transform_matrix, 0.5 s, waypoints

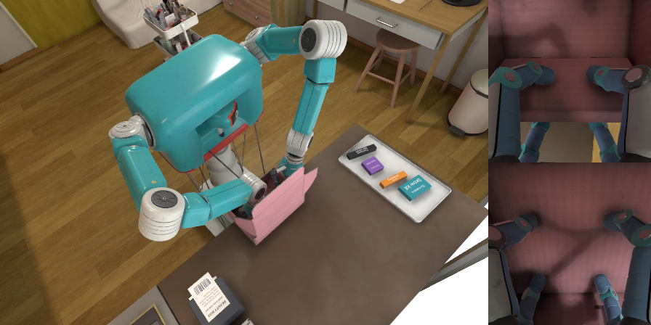R 375 -94 775, 0 0 -100, 74 67 0, 83, tips 0 -48 123, 49 0 123, 0 49 123, -48 0 123. L 368 51 802, 1 -34 -94, -74 -64 22, 44, tips 0 30 122, 28 0 121, 0 -27 121, -26 0 121. Base. Camera 741 -309 1739, -49 28 -82, 66 74 -14
right matrix: -0.675 0.738 0.004 0.375 0.738 0.675 0.002 -0.094 -0.001 0.004 -1.000 0.775; gripper: 0.083; thumb: 0.000 -0.048 0.123; index: 0.049 0.000 0.123; middle: 0.000 0.049 0.123; ring: -0.048 0.000 0.123
left matrix: 0.677 -0.735 0.014 0.368 -0.689 -0.641 -0.337 0.051 0.257 0.219 -0.941 0.802; gripper: 0.044; thumb: 0.000 0.030 0.122; index: 0.028 0.000 0.121; middle: 0.000 -0.027 0.121; ring: -0.026 0.000 0.121
base: 0.000 0.000 0.000

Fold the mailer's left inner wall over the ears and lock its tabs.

right matrix: -0.675 0.738 -0.007 0.373 0.738 0.675 -0.008 -0.095 -0.001 -0.011 -1.000 0.766; index: 0.054 0.000 0.124; ring: -0.044 0.000 0.124
left matrix: 0.678 -0.735 0.014 0.368 -0.699 -0.650 -0.298 0.056 0.228 0.193 -0.954 0.797; gripper: 0.017; thumb: 0.000 0.017 0.118; index: 0.010 0.000 0.116; middle: 0.000 -0.010 0.117; ring: -0.010 0.000 0.116
